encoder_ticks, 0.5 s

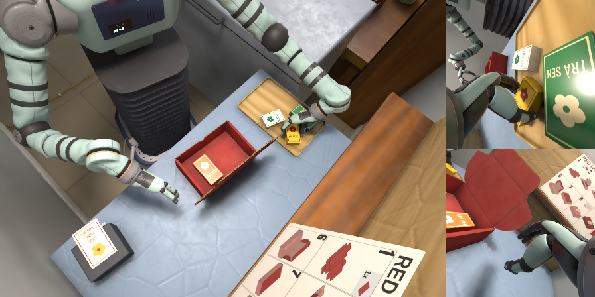R joints 29 35 -18 114 53 -68 29, 542 -141 136, 32 19 -93, 80 48 37, 51, tips 12 7 104, 18 72 105, 3 72 105. L joints 49 40 -7 41 121 -122 -97, 548 360 22, 31 -20 -93, 53 85 0, 45, tips 13 -10 104, 18 -68 105, 3 -67 105. Torso joints 229. Base. Camera 722 -144 903, -26 26 -93, 52 85 9
2379,2441,1838,3345,2652,1269,2375,51,12,7,104,18,72,105,3,72,105,2602,2502,1966,2517,3429,655,943,45,13,-10,104,18,-68,105,3,-67,105,229,0,0,2048

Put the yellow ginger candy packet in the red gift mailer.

2379,2441,1838,3345,2652,1270,2375,52,12,7,104,18,72,105,3,72,105,2546,2553,1963,2720,3528,623,1114,30,14,-24,102,18,-59,104,3,-60,103,229,0,0,2048
